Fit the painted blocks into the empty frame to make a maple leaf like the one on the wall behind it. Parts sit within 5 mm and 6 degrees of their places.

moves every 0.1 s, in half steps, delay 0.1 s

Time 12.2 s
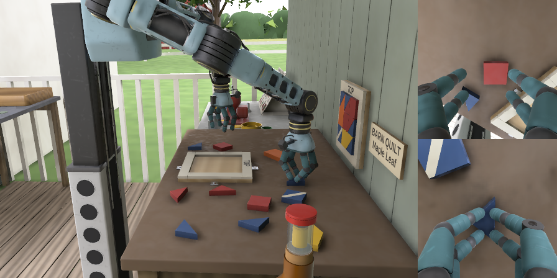C517 R562605496500600500432500573006t519489630i519511629m481511629r481487630e502512465 L511590587500600500558500418058t519537631i519463631m481463631r481537631e491492647

Rt499507497i500491496m500491496r500511495
R496500498t499508497i500489496m500489496r500512495
R498494498t499508496i500489495m500489495r500513494
R498478498
R496458500500498500500
R485446511500488500500
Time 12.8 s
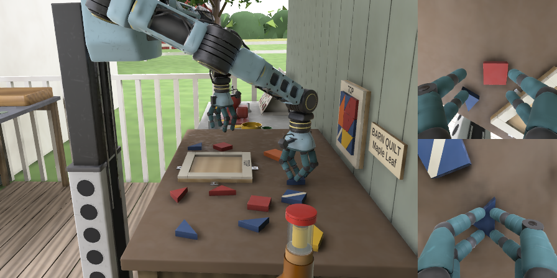C517 R562603496500600500432500573005t519490630i519511629m481511630r481488630e503512464 L511590587500600500558500418058t519537631i519463631m481463631r481537631e491492647

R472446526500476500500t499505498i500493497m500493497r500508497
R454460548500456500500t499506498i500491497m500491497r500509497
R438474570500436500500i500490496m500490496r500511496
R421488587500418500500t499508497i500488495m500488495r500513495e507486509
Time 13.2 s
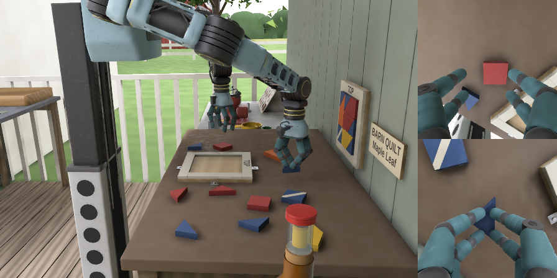C517 R557595501500600500421500561005t519490630i519511630m481511630r481488630e503507458 L511590587500600500558500418058t519537631i519463631m481463631r481537631e491492647

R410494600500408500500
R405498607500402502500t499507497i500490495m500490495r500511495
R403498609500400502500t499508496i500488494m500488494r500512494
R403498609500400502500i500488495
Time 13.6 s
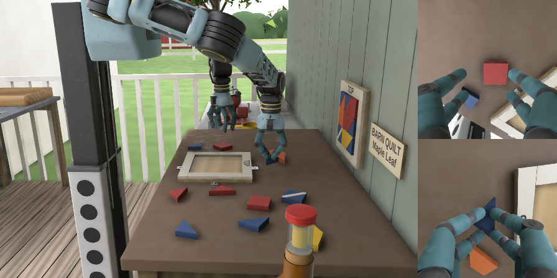C517 R543594518501600499401501513002t519491629i519510629m481510629r481490629e505505460 L511590587500600500558500418058t519537631i519463631m481463631r481537631e492491647

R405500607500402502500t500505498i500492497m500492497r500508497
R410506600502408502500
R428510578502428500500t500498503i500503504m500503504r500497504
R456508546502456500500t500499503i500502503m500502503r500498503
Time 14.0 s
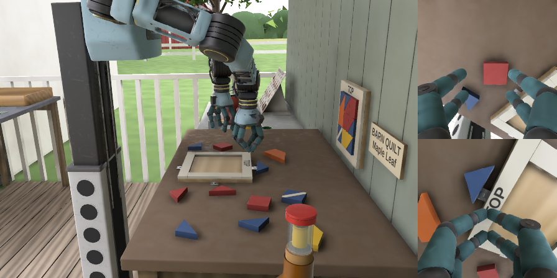C517 R528595536500600499409500458000t518494628i519506628m481506628r481494628e506506470 L511590587500600500558500418058t519537631i519463631m481463631r481537631e492491647

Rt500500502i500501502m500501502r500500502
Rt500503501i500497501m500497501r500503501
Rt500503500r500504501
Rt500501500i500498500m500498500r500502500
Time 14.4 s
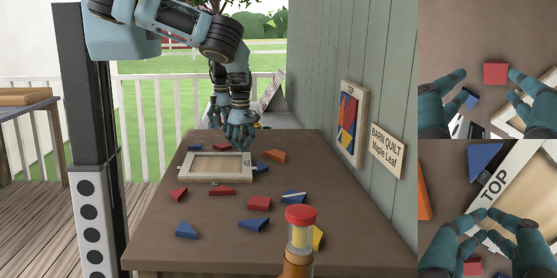C517 R524596540500600500416500446000t518494632i519508631m481507631r481493631e505506474 L511590587500600500558500418058t519537631i519463631m481463631r481537631e492491647

R503500492500510500500t500498500i500501500m500501500r500499500
R512500481500522500500t500492500i500507500m500507500r500493500
R529500459500546500500t500488500i500512500m500512500r500488500
R545500440500568500500t500488499i500512499m500512499r500488499
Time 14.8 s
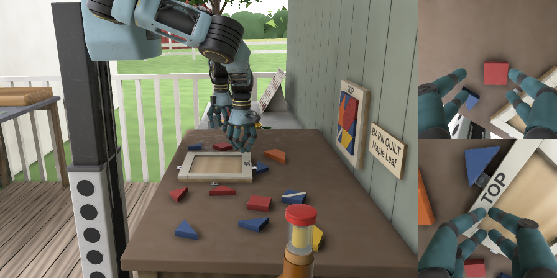C517 R525596538500600500412500453005t518489632i519511632m481510631r481490632e505507473 L511590587500600500558500418058t519537631i519463631m481463631r481537631e492491647

R554502427500582500500
R558506425500586500500i500504500m500504500
R549512436500574500500t500499500
R538518451500558500500r500499500
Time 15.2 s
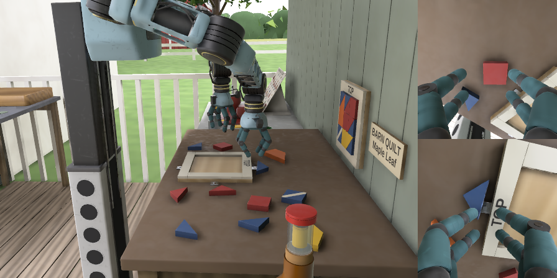C517 R534597527500600500400500496025t518479631i519520631m481520631r481480631e505507466 L511590587500600500558500418058t519537631i519463631m481463631r481537631e492491647

R521516468500536498500
hold
hold
R498500498500502500500
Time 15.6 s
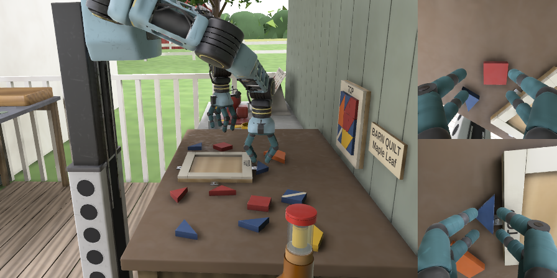C517 R539599522500600500401500517025t518479631i519521631m481521631r481480631e504508463 L511590587500600500558500418058t519537631i519463631m481463631r481537631e492491647

hold
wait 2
R500500496502500502500
R500502496506500503500
R499506494510502505500
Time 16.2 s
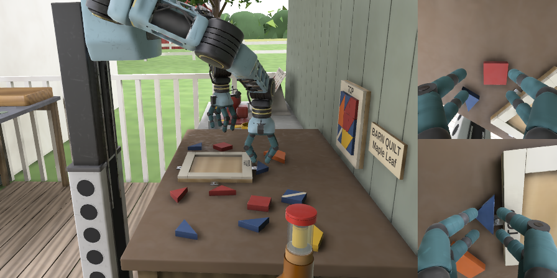C517 R539599522500600500402500518025t518479631i519521631m481521631r481480631e504509464 L511590587500600500558500418058t519537631i519463631m481463631r481537631e492491647

R499510494515502507500
R499510494517502507500
R499510492515502507500
R499508494513502507500
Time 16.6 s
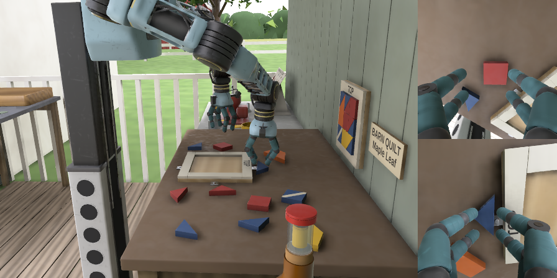C517 R539601522496600507402495518025t518479631i519521631m481521631r481480631e503510461 L511590587500600500558500418058t519537631i519463631m481463631r481537631e492491647

R498506496508502505500
R496508498
R496510498
R496512500
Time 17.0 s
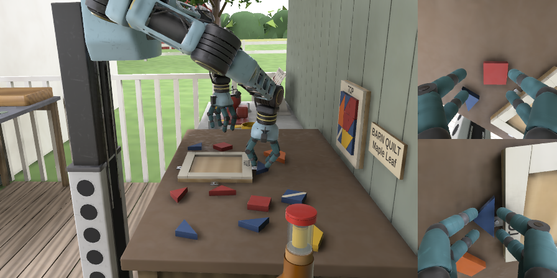C517 R539602521493599513402490519025t518479631i519521631m481521631r481480631e501512460 L511590587500600500558500418058t519537631i519463631m481463631r481537631e492491647

R498510500
R498508500
hold
hold
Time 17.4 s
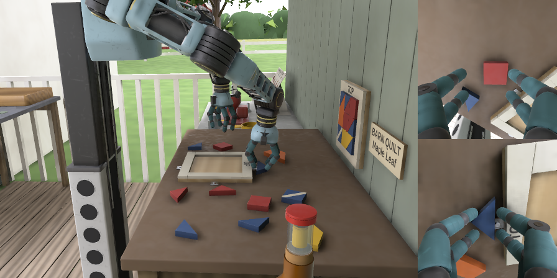C517 R539604521493599513402490519025t518479631i519521631m481521631r481480631e501513461 L511590587500600500558500418058t519537631i519463631m481463631r481537631e492491647

hold
Rt500502500i500497500m500497500r500502500
R496500498t500505500i500494500m500494500r500504500
Rr500504500
Rt500505500i500494500m500494500r500504500
